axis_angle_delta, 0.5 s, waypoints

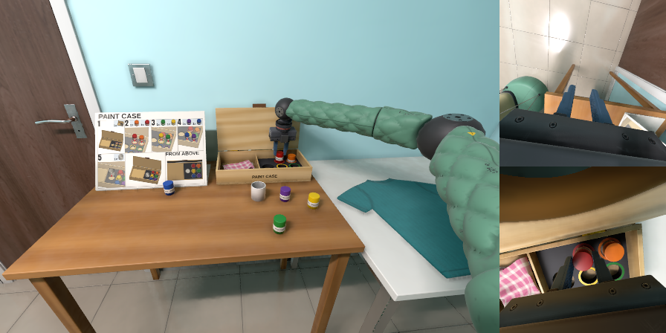R 968 -373 869, 17 -2 -98, -15 -99 -1, 35. L 741 563 962, 0 1 -100, 98 -19 0, 29. Base. Camera 151 -21 1244, 86 -22 -46, -24 -97 0

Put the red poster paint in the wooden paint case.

right position: 0.0 0.0 -1.6; rotation: -0.16 0.85 -0.51 0.9; gripper: 4.5
left position: 0.0 0.0 0.0; rotation: -0.20 -0.97 0.13 0.3
base: 0.0 0.0 0.0
